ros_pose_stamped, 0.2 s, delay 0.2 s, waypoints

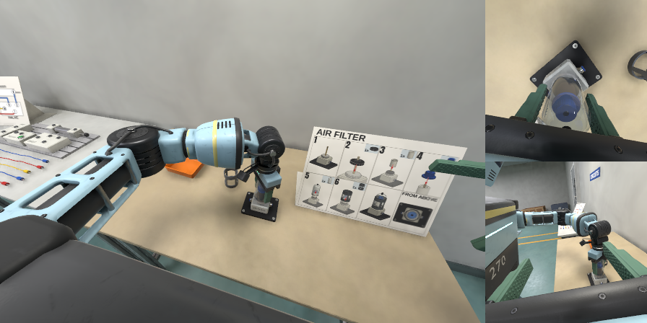R 342 -231 1226, 6 100 -7, 99 -5 9, 110. L 494 47 951, 0 0 -100, 80 60 0, 59. Base. Head 15 42. Camera 141 22 1409, 71 20 -67, 26 -96 0
right_pose: {position: {x: 0.3418, y: -0.2308, z: 1.2260}, orientation: {x: -0.507, y: -0.525, z: -0.519, w: 0.444}}
right_gripper: {position: 0.1100}
left_pose: {position: {x: 0.4942, y: 0.0471, z: 0.9514}, orientation: {x: 0.445, y: 0.896, z: 0.002, w: 0.001}}
left_gripper: {position: 0.0593}
base: {forward: 0.0000, left: 0.0000, turn_left: 0.000}
head: {pan: 0.267, tilt: 0.736}

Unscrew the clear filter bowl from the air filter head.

left_pose: {position: {x: 0.4943, y: 0.0474, z: 0.9514}, orientation: {x: 0.438, y: 0.899, z: 0.001, w: 0.002}}
left_gripper: {position: 0.0401}
base: {forward: 0.0000, left: 0.0003, turn_left: 0.000}
head: {pan: 0.265, tilt: 0.736}
